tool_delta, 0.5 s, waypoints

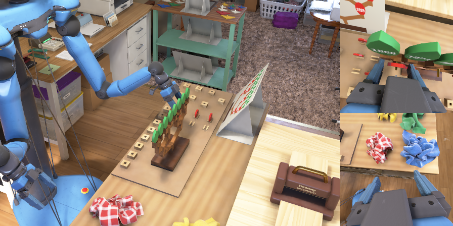R -427 1037 900, 62 78 -9, -14 0 -99, 94. L 79 1020 1462, 55 80 -23, -39 0 -92, 65. Base. Camera 1204, 2 59 81, 100 -3 0

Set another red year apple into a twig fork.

L480492463 B500500500
